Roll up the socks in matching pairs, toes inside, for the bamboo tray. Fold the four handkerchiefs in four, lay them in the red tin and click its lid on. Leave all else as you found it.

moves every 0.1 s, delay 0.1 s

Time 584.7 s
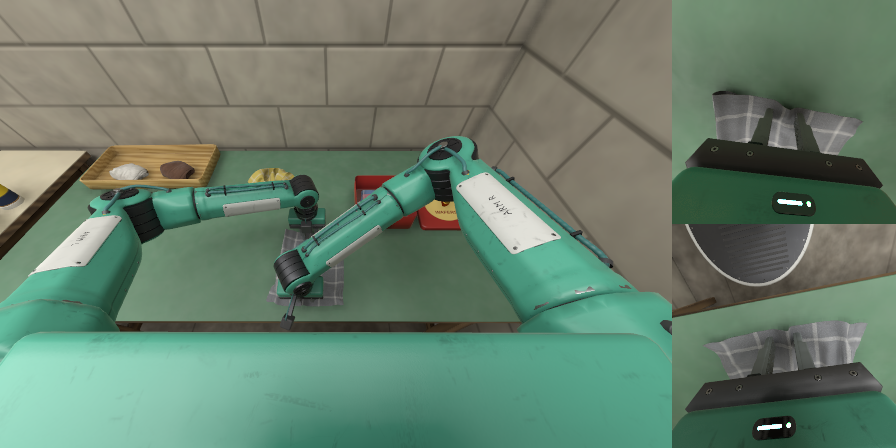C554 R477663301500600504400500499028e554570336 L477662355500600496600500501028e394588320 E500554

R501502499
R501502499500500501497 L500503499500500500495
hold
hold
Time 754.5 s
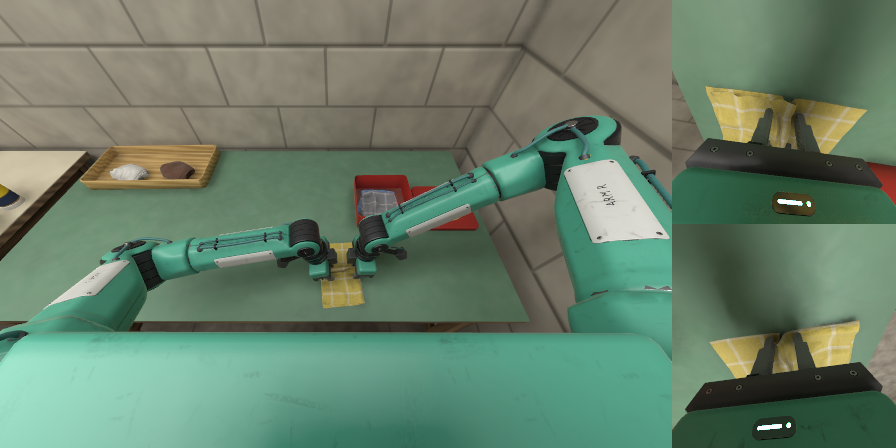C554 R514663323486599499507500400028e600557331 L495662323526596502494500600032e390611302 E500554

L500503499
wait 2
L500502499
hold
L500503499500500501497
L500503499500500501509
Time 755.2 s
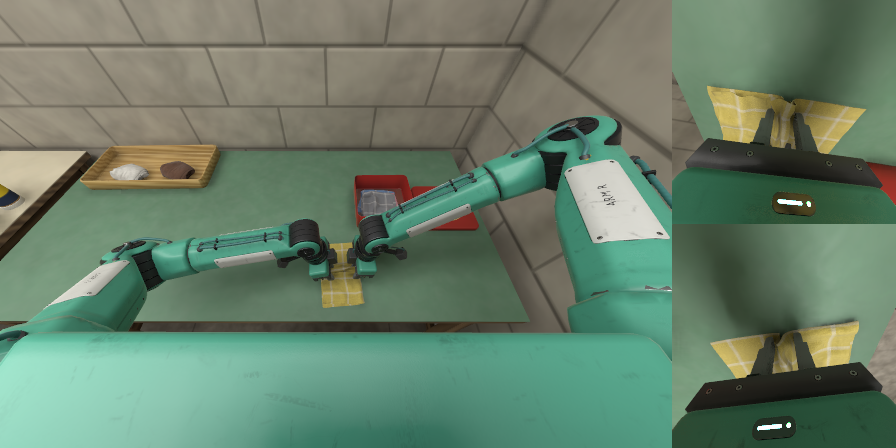C554 R514663323486599499507500400028e600557331 L495662323526596502494500600029e390611302 E500554

hold
L500502499
hold
hold
L500503499
hold
hold
hold
L500502499
R500503499
R500502499 L500503499
hold
hold
hold
L500502499
hold
hold
L500503499
hold
hold
L500502499
hold
hold
L500503499
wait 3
L500502499
hold
hold
L500503499
hold
hold
L500502499
hold
hold
L500503499
hold
R501502499500500500494 L500503499500499500495
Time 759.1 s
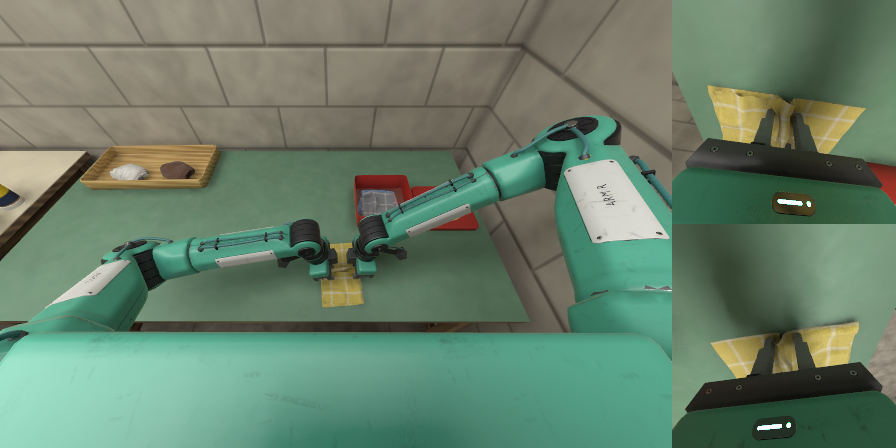C554 R514663323486599499507500400028e600557331 L495662323526597502494500600028e391611303 E500554

hold
L499502499
R500502500500500500497 L499502499500500500497
L500503499
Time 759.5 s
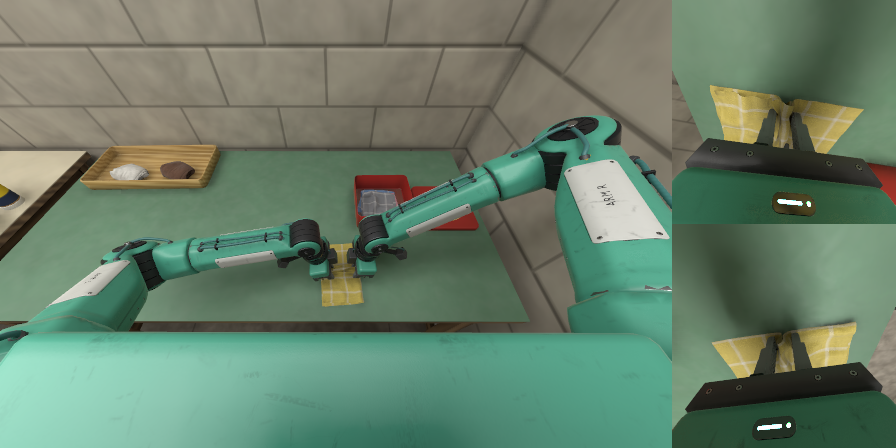C554 R514663323486599499507500400020e600557331 L495662323526597502493500600021e391611303 E500554

hold
R500502499501500500497 L500503499500500500496
R500502499501500500496
L500502499500500500497
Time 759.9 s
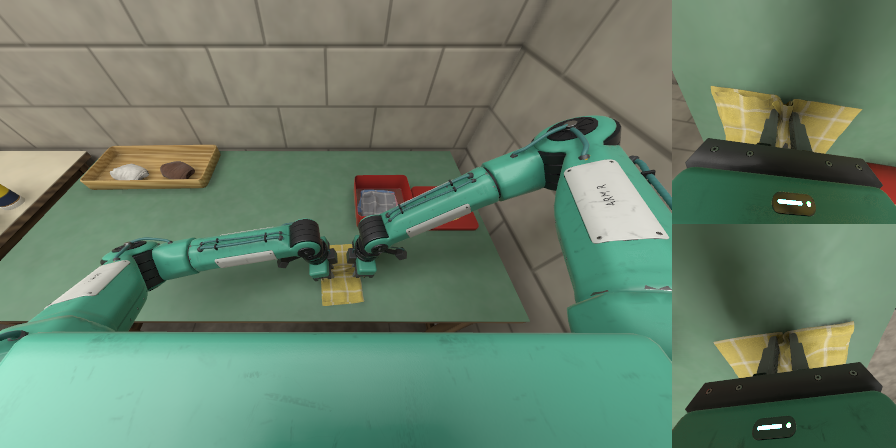C554 R514663323486599499507500400016e600557331 L495662323526597502493500600018e391611303 E500554

hold
R500502500500500500494 L500503499500500500495
hold
hold
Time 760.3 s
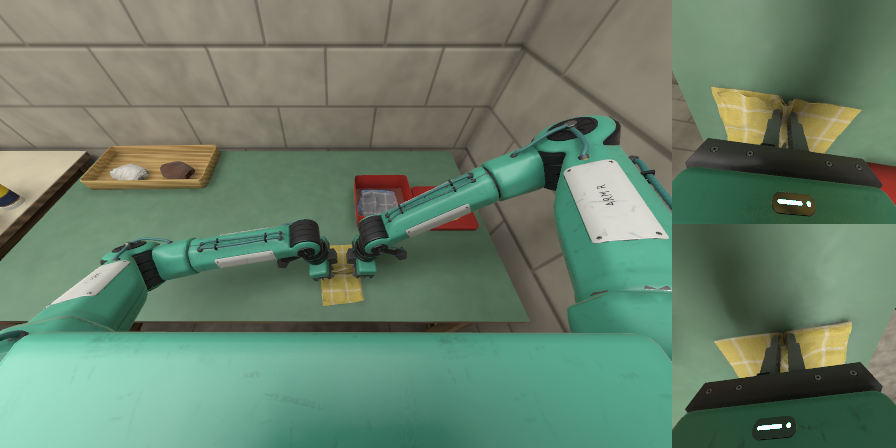C554 R514663323486599499507500400011e599557331 L495662323526596502493500600012e390611302 E500554

hold
R501502499500500500495 L500502499500500500494
R501502499500500500495 L500502499500500500494
L500503499
hold
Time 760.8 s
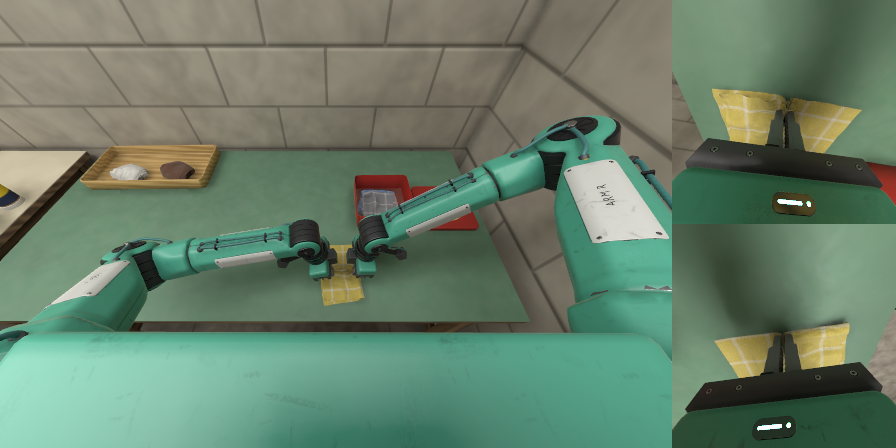C554 R514663323486599499507500400004e600557331 L495662323526596502493500600004e390611302 E500554

hold
hold
hold
L499502499
hold
L500503499
hold
hold
R501503500
hold
R501502499
hold
hold
hold
L499502499
hold
L500503499
hold
hold
R501503500
hold
R501502499
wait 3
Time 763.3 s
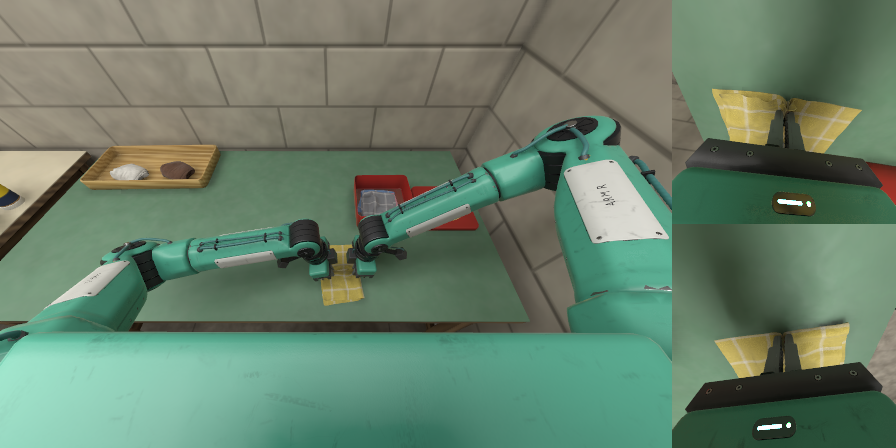C554 R514663323486599499507500400004e600557331 L495662323527596502493500600004e390611302 E500554

L499502499
hold
L500503499
hold
hold
R501503500
hold
R501502499
hold
hold
hold
L499502499
hold
L500503499
hold
hold
hold
R501503500
hold
R501502499
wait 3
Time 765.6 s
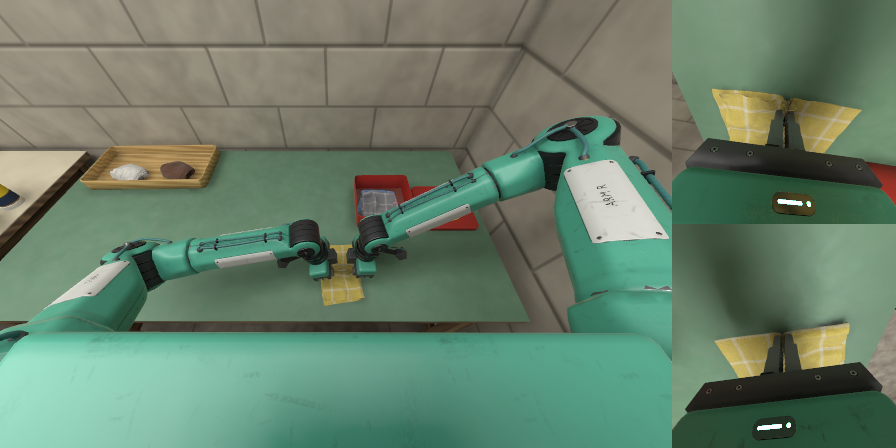C554 R514663323486599499507500400004e600557331 L495662323526596502493500600004e390611302 E500554

hold
L499502499
hold
L500503499
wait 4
R501500500 L500500499
R501496500 L500496499
R500492499 L500492499
R500488498 L499488499500500501500
R500486498 L499486499
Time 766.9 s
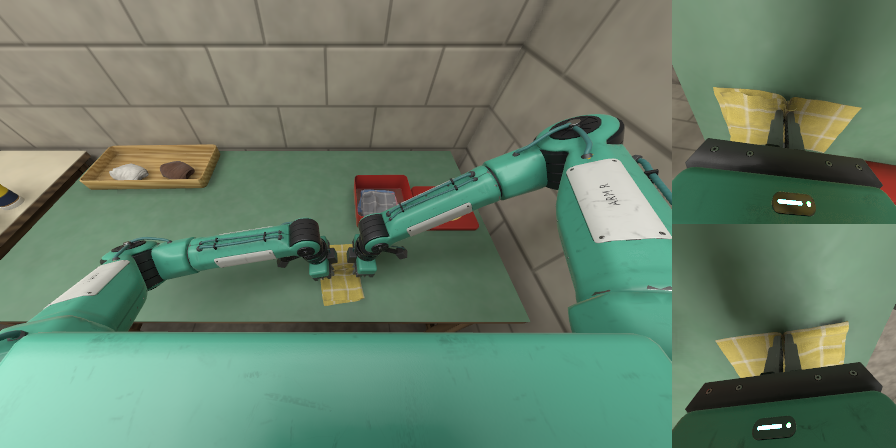C554 R514662323486599499507500400004e600556330 L495661323526596502493500600004e390611302 E500554

R500484499 L500484499
R500484499 L500484499
R500483499 L500484500
R501482499 L501482500
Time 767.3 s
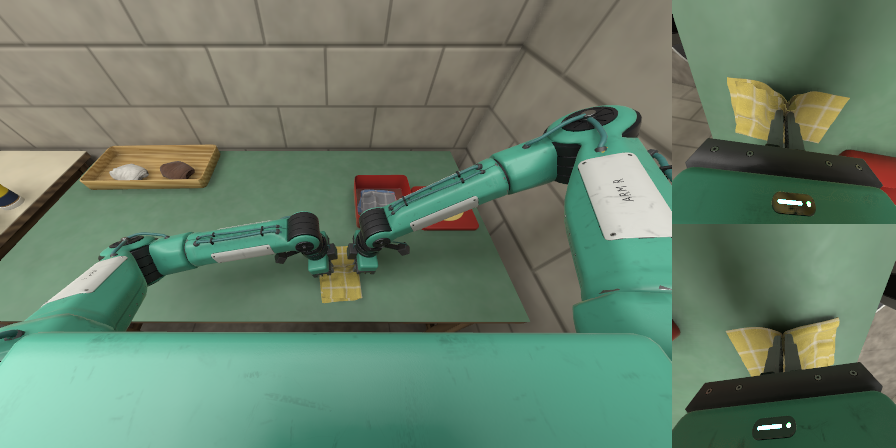C554 R514656323486599499507500400004e601552330 L495655323526597502493500600004e390609304 E500554

R501480500 L501479500500501500500
R501476500500501500500e502481498 L501476500
R501474500500502500500e503480497 L501474500500501501500
R501472501 L501472501500502500500
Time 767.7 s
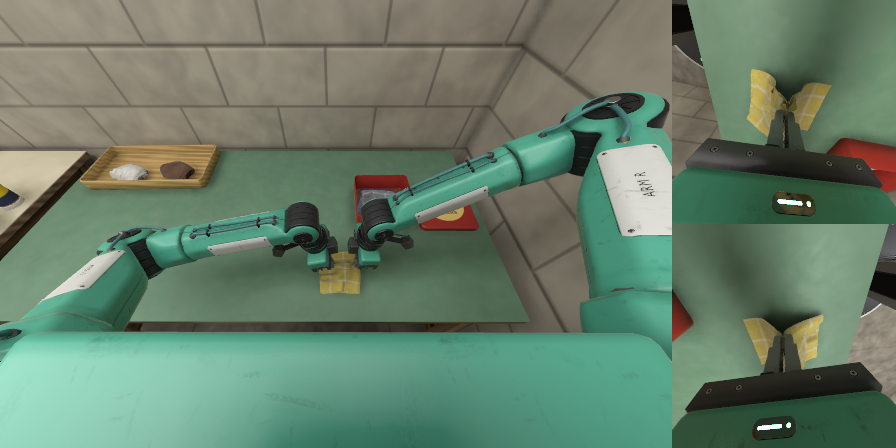C554 R515648323486599499507500400004e603546329 L495647323526597502494500600004e391606307 E500554

R502472500500502500500 L501472501500502500500
R502471501 L501471502500502500500
R502473501500502500500 L502473501
R502475501 L502475501500502500500
